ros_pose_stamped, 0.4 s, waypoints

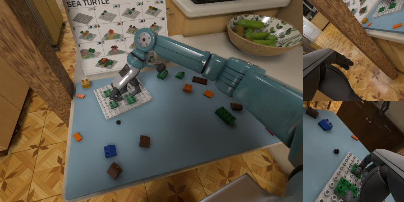R 554 -87 40, -6 1 -100, -8 100 1, 25, tips 16 18 107, 17 72 108, 6 44 65. L 428 383 138, 0 0 -100, -91 42 0, 96, tips 15 12 123, 21 -106 124, 4 -106 125. Base. Head -24 52. Camera 198 -30 471, 56 -25 -79, -41 -91 0
right_pose: {position: {x: 0.5540, y: -0.0868, z: 0.0403}, orientation: {x: 0.042, y: -0.999, z: -0.006, w: 0.030}}
right_gripper: {position: 0.0251}
right_thumb: {thumb_x: 0.0156, thumb_y: 0.0181, thumb_z: 0.1073}
right_index: {index_x: 0.0167, index_y: 0.0722, index_z: 0.1078}
right_middle: {middle_x: 0.0064, middle_y: 0.0442, middle_z: 0.0649}
left_pose: {position: {x: 0.4278, y: 0.3828, z: 0.1380}, orientation: {x: -0.539, y: 0.842, z: -0.001, w: 0.002}}
left_gripper: {position: 0.0960}
left_thumb: {thumb_x: 0.0152, thumb_y: 0.0120, thumb_z: 0.1231}
left_index: {index_x: 0.0212, index_y: -0.1057, index_z: 0.1242}
left_middle: {middle_x: 0.0041, middle_y: -0.1062, middle_z: 0.1253}
base: {forward: 0.0000, left: 0.0000, turn_left: 0.000}
head: {pan: -0.419, tilt: 0.909}

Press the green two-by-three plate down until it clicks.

right_pose: {position: {x: 0.5533, y: -0.0740, z: 0.0344}, orientation: {x: 0.051, y: -0.996, z: -0.066, w: 0.006}}
right_gripper: {position: 0.0266}
right_thumb: {thumb_x: 0.0154, thumb_y: 0.0177, thumb_z: 0.1073}
right_index: {index_x: 0.0166, index_y: 0.0756, index_z: 0.1073}
right_middle: {middle_x: 0.0064, middle_y: 0.0435, middle_z: 0.0732}
left_pose: {position: {x: 0.4279, y: 0.3828, z: 0.1379}, orientation: {x: -0.539, y: 0.842, z: -0.001, w: 0.002}}
base: {forward: -0.0002, left: 0.0000, turn_left: 0.000}
